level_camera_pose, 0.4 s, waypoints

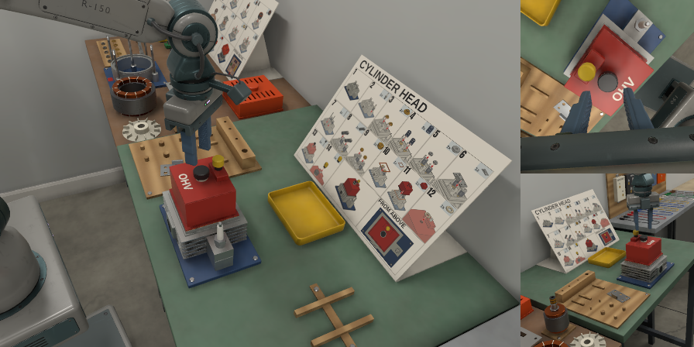R -89 445 564, 1 100 0, -39 0 -92, 39. Base. Camera 1454, 3 66 75, 100 -5 0
R478611391501600500461500408039 B500500500

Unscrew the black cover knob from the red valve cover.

R478620391501600500461500408039
